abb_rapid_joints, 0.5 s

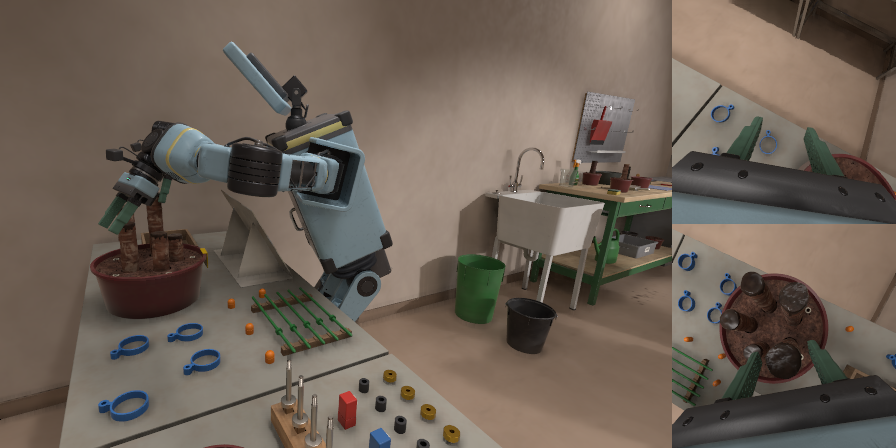R joints 103 12 -62 89 73 -94 15, 539 27 1066, 21 30 -93, 82 -57 0, 64. L joints 125 59 -95 113 -120 91 -94, 556 362 1069, 51 34 -79, 55 -84 -1, 58. Torso joints 441. Base. Camera 271 1249 1301, -24 -94 -25, -97 24 4
T_ROB_R: MoveAbsJ [103.1,11.7,-62.2,88.8,72.7,-94.4,15.4], vmax, fine, tool0;
T_ROB_R: g_MoveTo 64.4;
T_ROB_L: MoveAbsJ [124.7,59.0,-94.6,113.2,-120.1,91.0,-94.4], vmax, fine, tool0;
T_ROB_L: g_MoveTo 58.5;
Set_torso [440.5];
Set_base [0.0,0.0,0.0];

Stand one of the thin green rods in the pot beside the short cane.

T_ROB_R: MoveAbsJ [106.6,22.0,-54.8,95.2,77.7,-97.9,17.2], vmax, fine, tool0;
T_ROB_L: MoveAbsJ [123.9,59.8,-95.7,116.8,-106.8,90.4,-105.2], vmax, fine, tool0;
T_ROB_L: g_MoveTo 52.5;
Set_torso [439.7];
